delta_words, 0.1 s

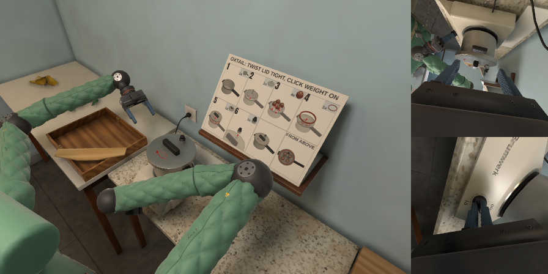R -223 878 593, 48 71 52, -10 -54 83, 7. L -278 677 905, 55 58 -60, 74 0 67, 85. Camera 1716, 1 66 75, 100 -1 0

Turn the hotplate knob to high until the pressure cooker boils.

R right 0 close 6 L right 0
